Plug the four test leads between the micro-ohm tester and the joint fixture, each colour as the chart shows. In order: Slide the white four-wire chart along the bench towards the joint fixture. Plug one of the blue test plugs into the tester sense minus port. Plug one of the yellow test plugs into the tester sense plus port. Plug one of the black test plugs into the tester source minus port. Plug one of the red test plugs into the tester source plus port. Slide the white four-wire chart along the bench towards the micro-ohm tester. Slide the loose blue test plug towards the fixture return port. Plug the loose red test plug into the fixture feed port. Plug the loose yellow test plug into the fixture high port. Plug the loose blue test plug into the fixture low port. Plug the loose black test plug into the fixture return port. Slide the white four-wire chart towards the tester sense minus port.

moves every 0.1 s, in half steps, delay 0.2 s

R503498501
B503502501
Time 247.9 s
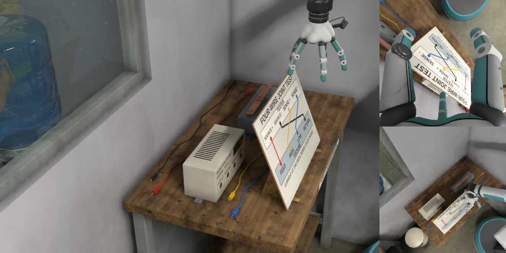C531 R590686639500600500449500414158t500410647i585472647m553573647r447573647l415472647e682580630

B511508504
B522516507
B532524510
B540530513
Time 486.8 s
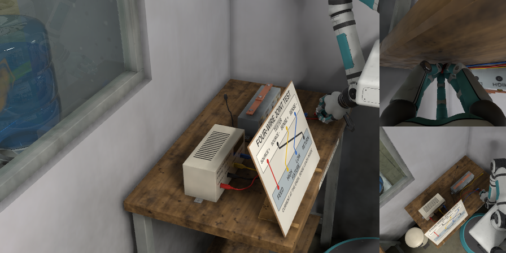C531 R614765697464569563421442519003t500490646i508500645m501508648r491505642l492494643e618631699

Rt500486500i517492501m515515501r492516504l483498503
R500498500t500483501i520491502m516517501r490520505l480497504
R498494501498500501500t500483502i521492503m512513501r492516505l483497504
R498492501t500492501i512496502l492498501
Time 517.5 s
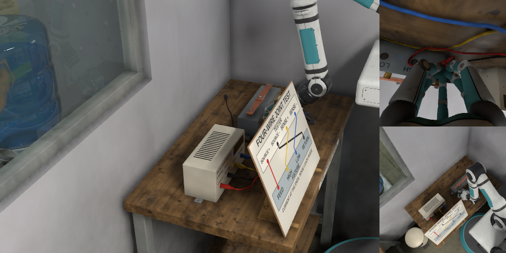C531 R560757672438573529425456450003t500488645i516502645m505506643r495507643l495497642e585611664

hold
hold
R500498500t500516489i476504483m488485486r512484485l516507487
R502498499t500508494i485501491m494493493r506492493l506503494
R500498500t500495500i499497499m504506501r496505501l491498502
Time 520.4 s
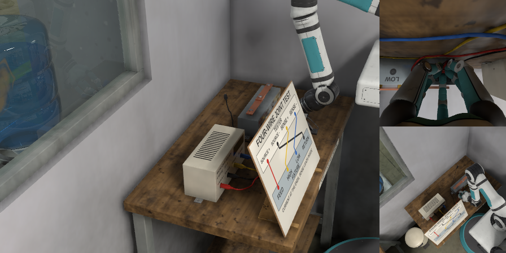C531 R563760671433568531426440470012t500489647i514497647m508510646r490514648l490497647e583619666

Rt500510495i485504492m493491493r509488492l513504492
Rt500511494i484504491m492490492r509488491l514505491
Ri483505490m491489492r510487491l515505490
R491500506t500512493i482505489m491489491r511486490l516506489
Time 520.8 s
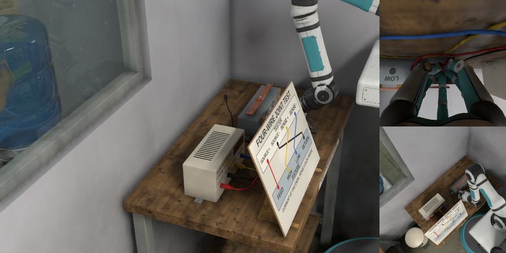C531 R563760671433568531425441470010t500488647i514496647m508509646r491512647l490496647e584619666

R488500507t500513493i481505489m490488491r511485490l517506489
R482502509t500514492i480506488m489487490r512485489l518507488
R478502511t500515491i479506487m489486489r512484488l519507487
R478502511t500516490i477507485m488486488r512484487l520508486
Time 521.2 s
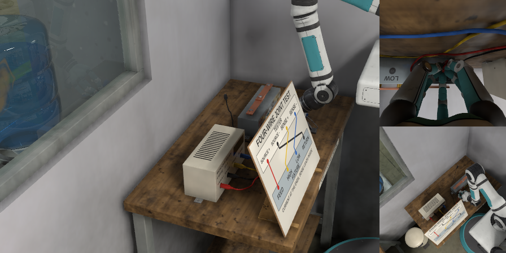C531 R562760671433568531425441470009t500488647i513496647m508509645r491511646l491496647e584619666

R477502511t500517490i476507484m487485487r513483487l520508485
R480504510t500517489i475507483r513483486l521508484
R477504511t500518488i474508482m486484486r513482486l522509483
R474504510t500519488i473508481m485483485r514482485l523509482
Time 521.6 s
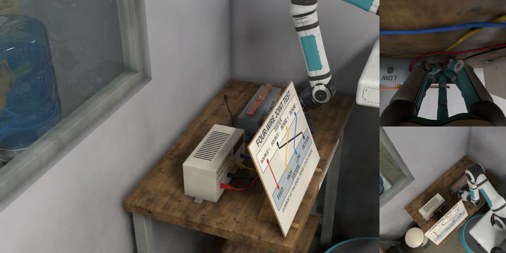C531 R561759672433568531425441470007t500488647i514496647m508507645r492510645l492496646e584618665

R474502510t500520487i472509480m484483484r514481484l523511482
R473502513t500521487i471509479m483482483l524511481
R472502515t500522486i470509478m483482482r515480483l525512480
Rt500522485i469510477m482481481r515480482l525512479
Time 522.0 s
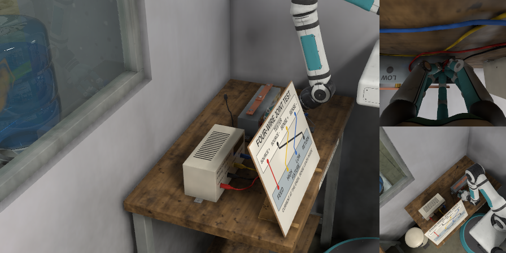C531 R561759672434568531425441470007t500488647i514496647m509507645r493509644l493495645e583617665

R472504515t500523485i468510476m482480481r516479481l526512478
R470506516t500524484i467510475m481480480r516478480l527513477
Rt500525483i466511473m480479478r517477479l528513476
R469508514t500525482i466511472m480478477r517477478l528514475
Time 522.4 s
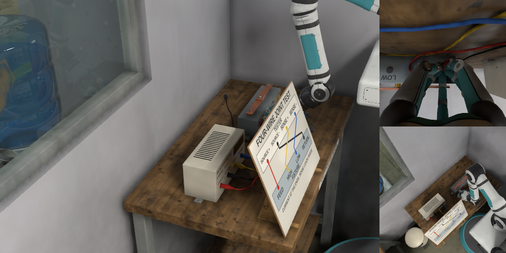C531 R560759672434569531425441470007t500488647i514496647m509506644r493508644l493494645e584617665

Rt500526482i465511471m479478476r518476477l529514474
Rt500527481i464511470m479477475r518475476l530514473
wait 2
R478502511
R488498507
R493498505
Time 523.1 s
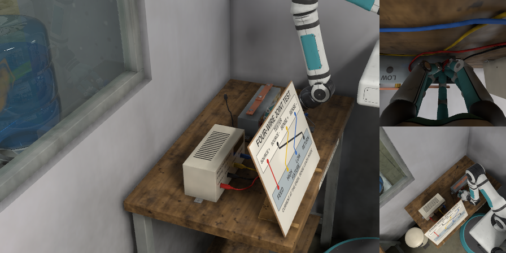C531 R560759672434568531425441470006t500488647i514496647m509506644r493508644l493494645e584617665

R499500503i464511470
R500500500t500518487i473508479m484484484r512483485l521510482
R502500499t500502496i492502493m496499496r501498497l502503495
Rt500490499i506497499m504510502r493509502l487498501
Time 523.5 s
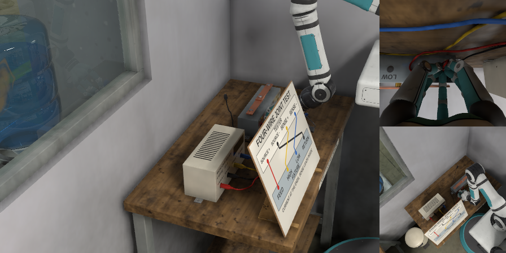C531 R561759672433568531426440470006t500488647i514497647m508507644r494508644l493496645e584617666

R501498502t500489500i509496500m506512503r492511503l485497502
R503494501t500489501i509496501m507513504r493511504l484497503
R504492500t500498501i505498501m502505502r498504502l495499502
R504488499t500499500i503499500m501503500r499502500l497499500
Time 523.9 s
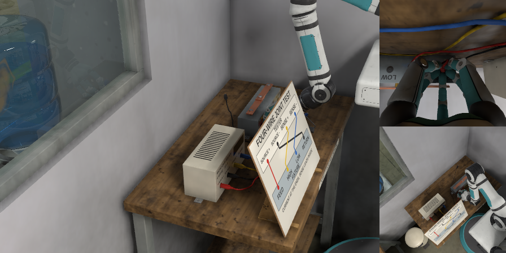C531 R561759672433568531426441470024t500479646i519494646m512515646r488516646l482494646e584617666

R502486499t500499500i502499500m501501499r499502500
R502482499t500495500i505498500m503504500r496505500l495498500
R504478500t500495500m503504500
R508470503501504497500t500496500
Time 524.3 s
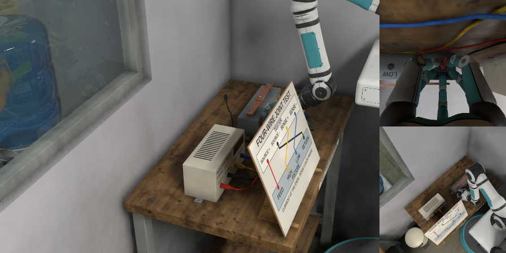C531 R561757672433568531425441470031t500476646i523493647m514519647r487519646l477493647e584615665

R513468510503508497500
R518472523505514496500
R520478541504522494500
R524486557504528494500
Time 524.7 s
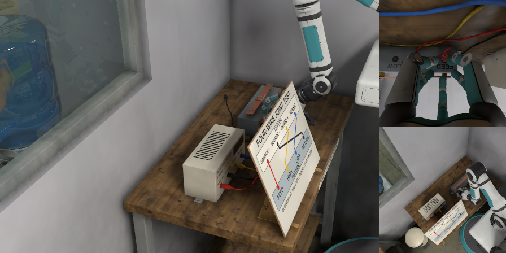C531 R562751673435568534424442471041t500471647i527491647m516523647r483523647l473491647e586608663

R528490566507532495500
R530494572507534495500
R529496574505534496500
R530498576503536497500
